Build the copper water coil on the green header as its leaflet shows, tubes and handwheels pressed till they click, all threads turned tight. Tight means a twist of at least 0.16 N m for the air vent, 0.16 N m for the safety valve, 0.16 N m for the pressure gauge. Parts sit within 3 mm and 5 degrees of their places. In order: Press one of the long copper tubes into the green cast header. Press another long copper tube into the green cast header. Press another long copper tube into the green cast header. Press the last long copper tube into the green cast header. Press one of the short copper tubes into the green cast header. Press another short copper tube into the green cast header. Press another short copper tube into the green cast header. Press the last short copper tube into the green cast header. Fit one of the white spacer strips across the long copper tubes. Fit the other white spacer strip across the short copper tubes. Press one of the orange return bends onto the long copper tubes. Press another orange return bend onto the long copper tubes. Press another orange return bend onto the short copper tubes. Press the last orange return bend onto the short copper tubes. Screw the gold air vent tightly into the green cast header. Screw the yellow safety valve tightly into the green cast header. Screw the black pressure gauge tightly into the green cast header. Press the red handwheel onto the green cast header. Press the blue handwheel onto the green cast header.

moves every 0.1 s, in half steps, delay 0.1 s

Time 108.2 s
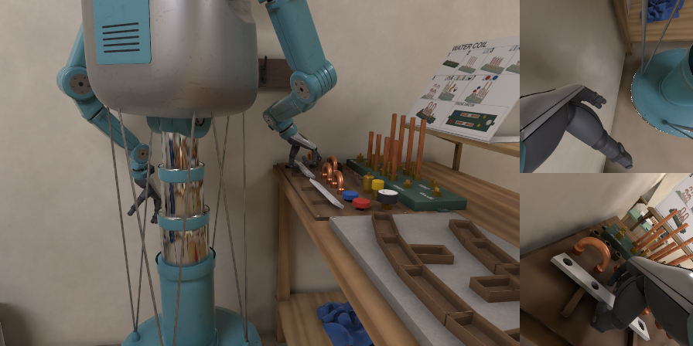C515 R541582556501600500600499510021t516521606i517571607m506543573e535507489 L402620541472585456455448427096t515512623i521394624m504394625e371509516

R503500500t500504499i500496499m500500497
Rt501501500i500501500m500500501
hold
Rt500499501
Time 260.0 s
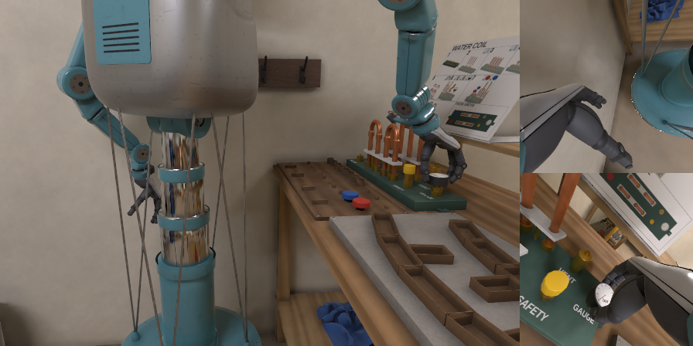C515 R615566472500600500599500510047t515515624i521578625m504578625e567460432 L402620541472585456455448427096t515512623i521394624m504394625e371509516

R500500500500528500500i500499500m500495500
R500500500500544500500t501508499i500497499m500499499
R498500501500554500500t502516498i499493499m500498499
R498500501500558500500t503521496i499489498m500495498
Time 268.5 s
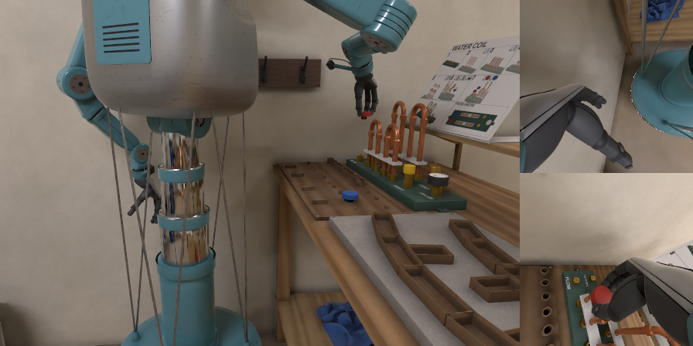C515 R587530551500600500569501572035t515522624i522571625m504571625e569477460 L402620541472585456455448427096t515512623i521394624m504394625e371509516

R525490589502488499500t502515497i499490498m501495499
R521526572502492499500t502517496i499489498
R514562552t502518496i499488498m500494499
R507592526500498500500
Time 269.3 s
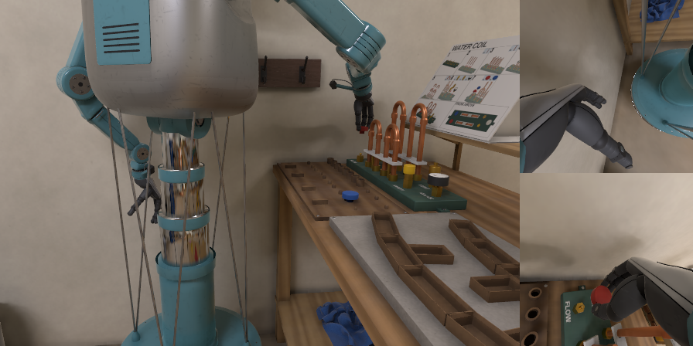C515 R593549573499600500563501578034t515522624i521571626m504571625e562486485 L402620541472585456455448427096t515512623i521394624m504394625e371509516

R499558498
R499530498
Rt501512497i499492498m501496499
hold
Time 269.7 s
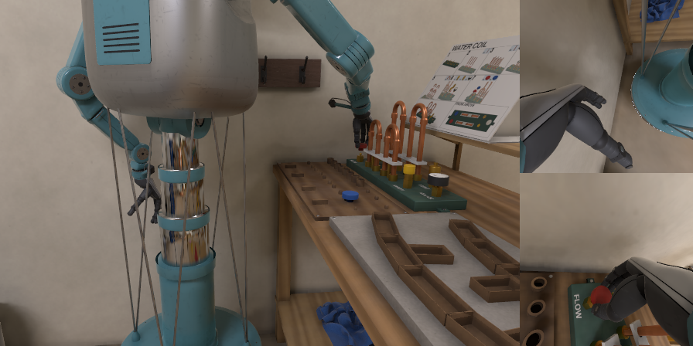C515 R593562573500600500563500578034t515522624i521571626m504571625e557490488 L402620541472585456455448427096t515512623i521394624m504394625e371509516

hold
R503502500
R503504500501500502500
R501504502503500503500
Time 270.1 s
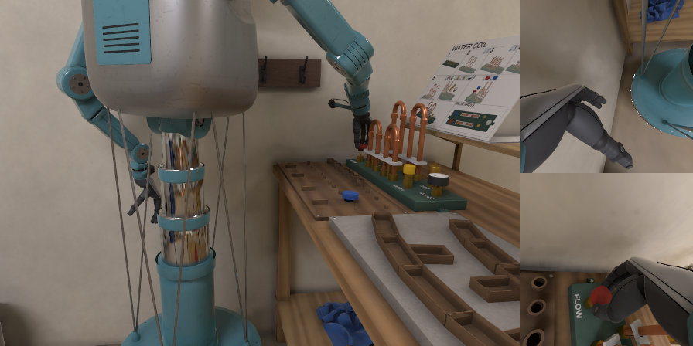C515 R593562573500600500563500578035t515522624i521571625m505571625e557490488 L402620541472585456455448427096t515512623i521394624m504394625e371509516

R501506502
R500508500
R500510500
R500512500
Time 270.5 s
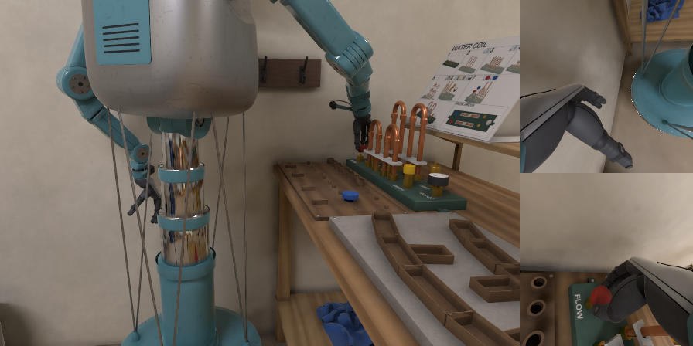C515 R593564573498600501563500578035t515522624i521571625m505571625e557491489 L402620541472585456455448427096t515512623i521394624m504394625e371509516

R500512500
R500510500
hold
hold
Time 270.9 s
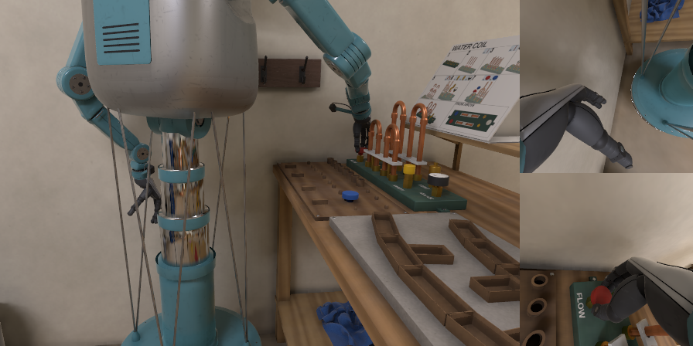C515 R593566573498600501563500578035t515522624i521571625m505571625e556491490 L402620541472585456455448427096t515512623i521394624m504394625e371509516

hold
R500502500t502522495i500486497m500493498
R500506500t503533489i500479494m500489497
R500510500t503535488i499477493m500489496
R499512498t504537486i499476492m500488496
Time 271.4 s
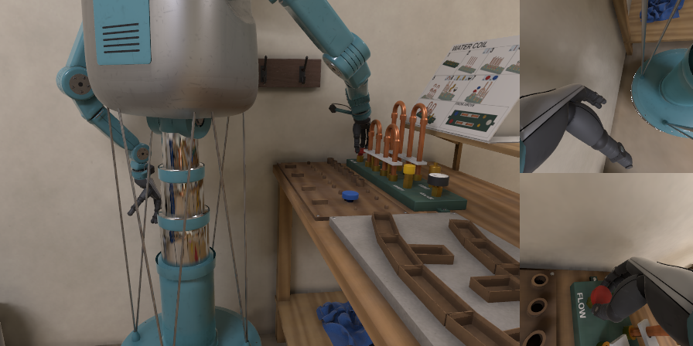C515 R593566573498600501563500578033t515522624i521571625m504571625e555491490 L402620541472585456455448427096t515512623i521394624m504394625e371509516

R500516497t504541482i499474490m501487495
R500522497t506545479i499471489m501485495
R500524497t506547477i498470488m501485494
R499528498
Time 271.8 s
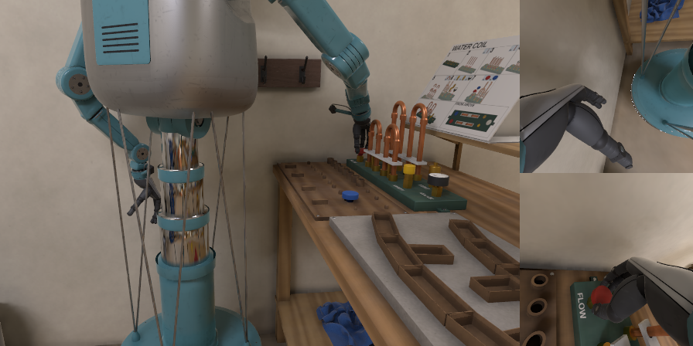C515 R593567573499600502563499578032t515522624i523569625m504570624e555491491 L402620540472585456455448427096t515512623i521394624m504394625e371509516

R499530498
R499534498t506546478i493474489m500486495
R499536498t506546480i492476490
R504504502500500500500t506546480m500487496
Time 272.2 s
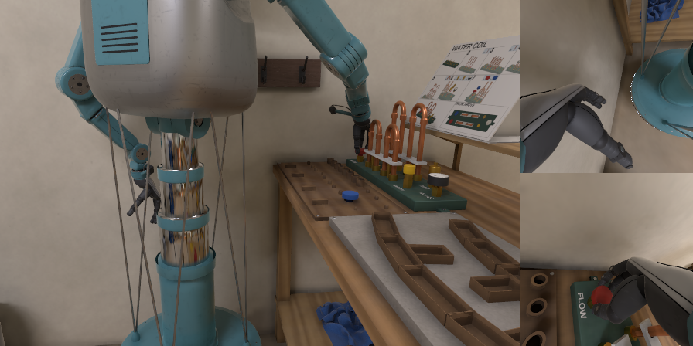C515 R593567574499600502563499578031t515521624i527566624m504569623e554491492 L402620540473585456455448427096t515512623i521394624m504394625e371509516

hold
hold
hold
hold
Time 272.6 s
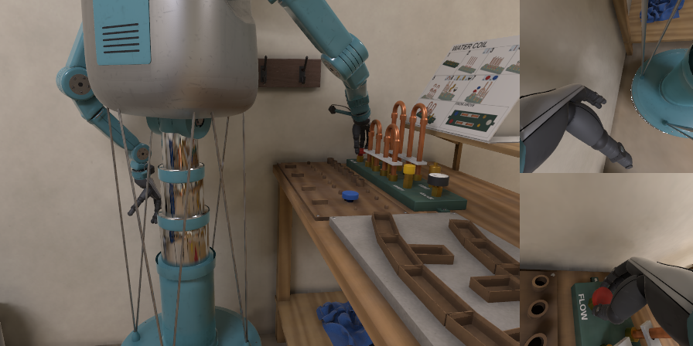C515 R593567574498600502563499578032t513521624i521567624m503569624e555492492 L402620541473585456455448427096t515512623i521394624m504394625e371509516

hold
R507504499t505539486i499479493m501490497
R507502499t501516497i500492498m501496499
R507500499t500499500i500501500m500501500
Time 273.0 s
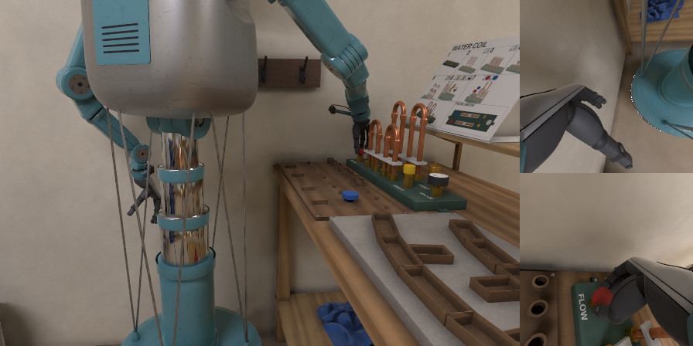C515 R593567574498600502563499578032t514521624i521567624m503569624e555492492 L402620541472585456455448427096t515512623i521394624m504394625e371509516

R506494498
R506474498t500499500i499502500m500502500
R503448497t499499499i500502500m500503500
R499420493t499496499i500505500m500506500
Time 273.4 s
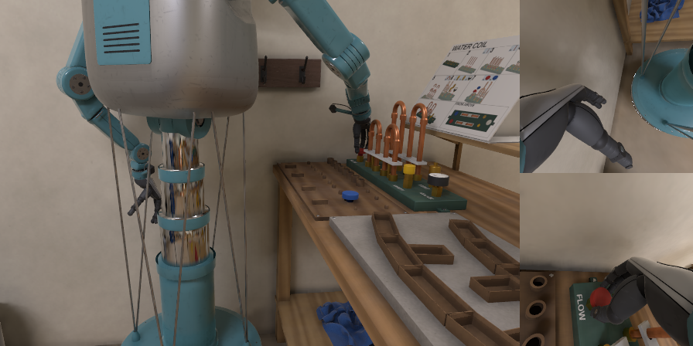C515 R594565574499600502563499578037t514517624i521569625m503570624e556491490 L402620541472585456455448428096t515512623i521394624m504394625e371509516

R493404483t500492500i500512501m500511501
R485402462t501494500i500510500m501509501
R478412442t501498501i500506500m501505501
R473430420498506501500i500502500e531466408
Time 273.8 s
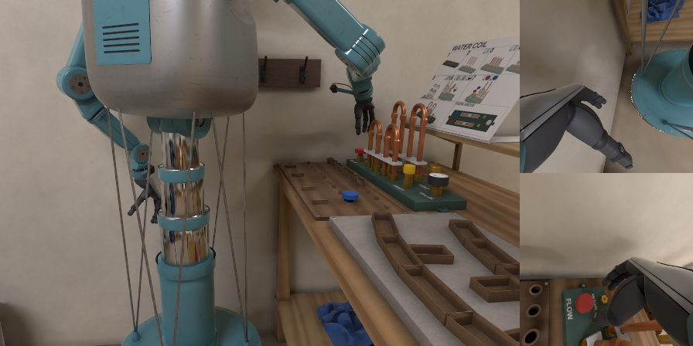C515 R593547570499600502563499578053t514511624i521579625m503580625e562487479 L402620541472585456455448428096t515512623i521394624m504394625e371509516

R468450406498512501500
R465472397498516501500t501501500
R463486394498518501500
R462500393498518501500
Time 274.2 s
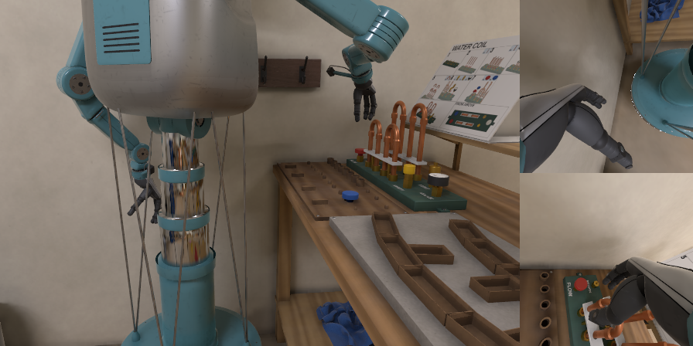C515 R587535552499600502568499573054t515512625i521581625m504581625e567481460 L402620541472585456455448427096t515512623i521394624m504394625e371509516

R463510391498516501500
R463516391498516501500
R462520393497514500500
R463524394497514500500
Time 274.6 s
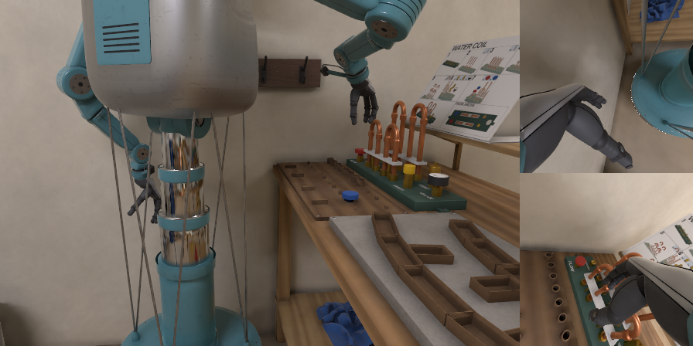C515 R579536529500600502577499564054t515512624i521581625m504581625e567471441 L402620541472585456455448427096t515512623i521394624m504394625e371509516

R464524396498514501500
R463524394498514501500
R463524394498514501500
R464524396498514501500
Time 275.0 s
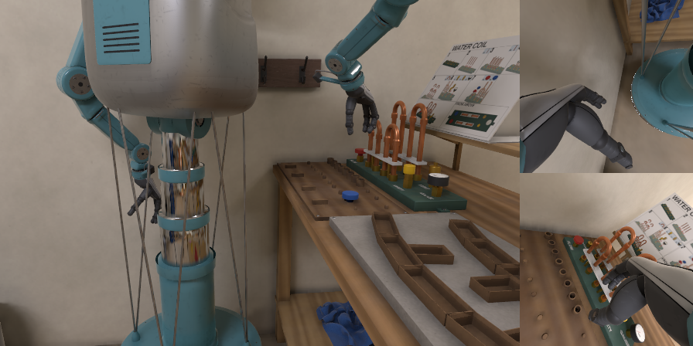C515 R572541507500600501583499556054t515512624i521581625m504581625e568455432 L402620541472585456455448427096t515512623i521394624m504394625e371509516

R464524396498514501500
R464524396498514501500
R465528400497514500500
R474546422499510498500
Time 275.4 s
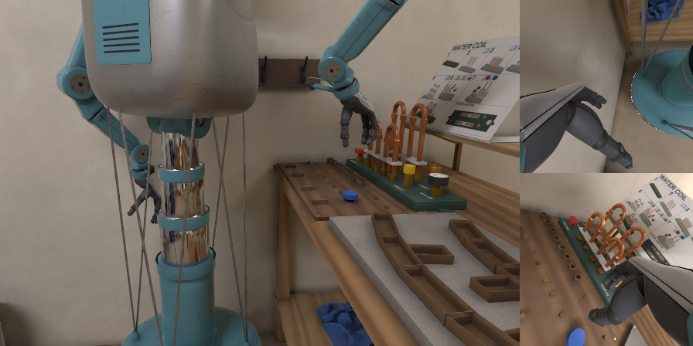C515 R564546485500600500588500548054t515512624i521581625m504581625e570444432 L402620541472585456455448427096t515512623i521394624m504394625e371509516

R482568449500506500500
R492588475
R498596491498502501500
R500584500e468578488
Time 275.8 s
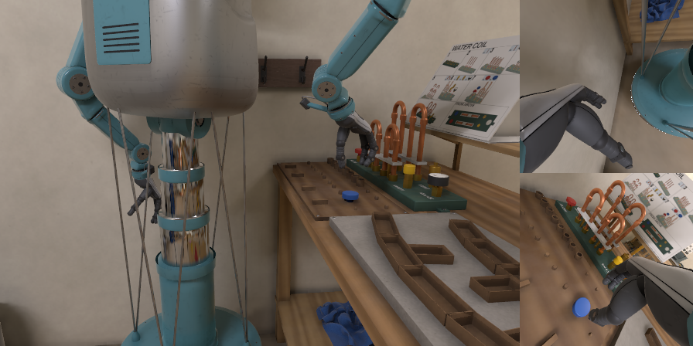C515 R560559473500600500590500544054t515512624i521581625m504581625e566454427 L402620541472585456455448427096t515512623i521394624m504394625e371509516

R500560500
R501530502
R500510500
hold
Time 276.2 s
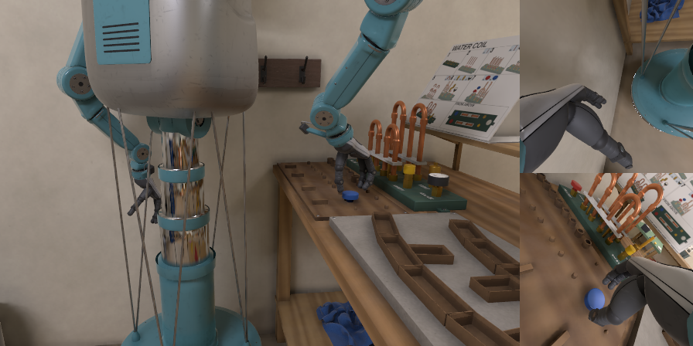C515 R560572473500600500590500543054t515512624i521581625m504581625e561466426 L402620541472585456455448427096t515512623i521394624m504394625e371509516

hold
R496510501
R494520502502498499500t500503500i500497500m500497500
R494522502t500508500i500492500m500492500
R498518501t500512500i500488500m500488500
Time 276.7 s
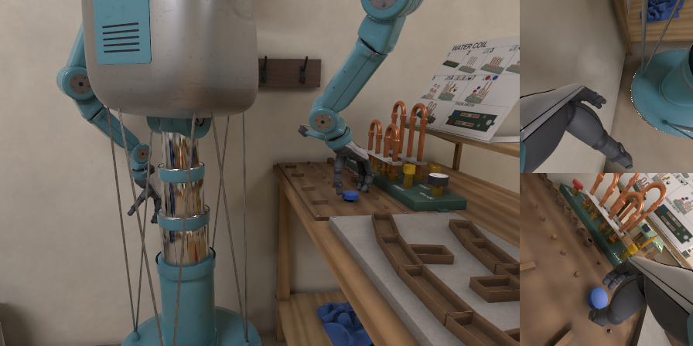C515 R560574473500600500590500544053t515513624i521580625m504581625e559468425 L402620541472585456455448427096t515512623i521394624m504394625e371509516

R500510500t500511500i500489500m500489500
Rt500504500i500498500m500499500
Rt501510498i500495499m500499499
Rt501517495i500491497m500497498
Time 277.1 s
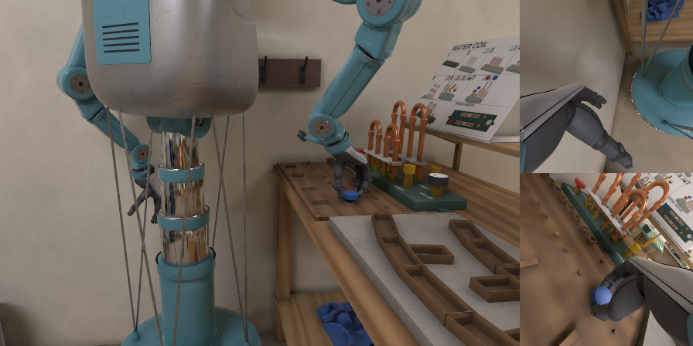C515 R559577473500600500590500544036t515520625i521572626m504572626e558470425 L402620541472585456455448427096t515512623i521394624m504394625e371509516

Rt501517496m500495498
Rt501518496i499487497m500492498
Rt501514497i499489498m500493499
Rt501512498i499491499m501494499
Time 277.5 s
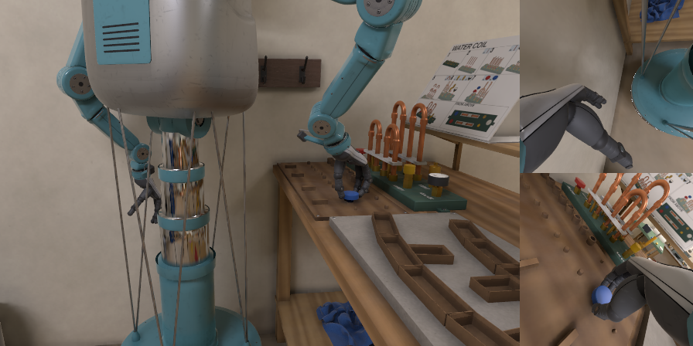C515 R559577473500600500590500544034t515523624i521571625m504572625e558470425 L402620541472585456455448427096t515512623i521394624m504394625e371509516

hold
hold
Rm500495499
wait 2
R500478500
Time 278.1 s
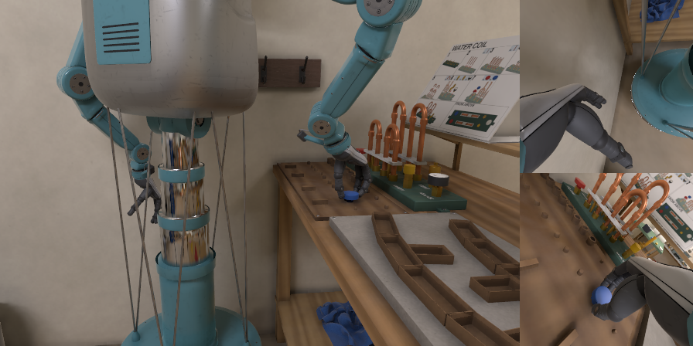C515 R559577473500600500590500544034t515522624i521571626m504572625e558470425 L402620541472585456455448427096t515512623i521394624m504394625e371509516

R503450503
R508424515
R514410528
R524408545t501514497i500491498
